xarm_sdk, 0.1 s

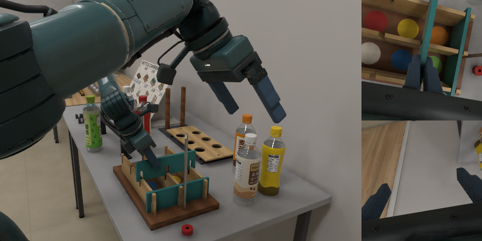R 503 -392 1117, 54 -19 -82, 5 98 -19, 110. L 474 -41 862, 49 1 -87, 1 -100 0, 7. Base. Camera 178 -758 1262, 44 83 -33, 89 -46 2
right.set_servo_cartesian([502.8, -391.6, 1116.7, -166.8, 32.9, -175.9])
right.set_gripper_position(850)
left.set_servo_cartesian([473.8, -41.1, 862.1, 179.9, -29.7, 0.9])
left.set_gripper_position(55)
base.move(0.0, 0.0, 0.0)

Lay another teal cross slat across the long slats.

right.set_servo_cartesian([502.7, -391.6, 1116.8, -166.8, 32.9, -175.9])
left.set_servo_cartesian([472.4, -41.3, 847.1, 179.9, -29.7, 0.9])
left.set_gripper_position(0)
base.move(0.2, 0.1, 0.0)
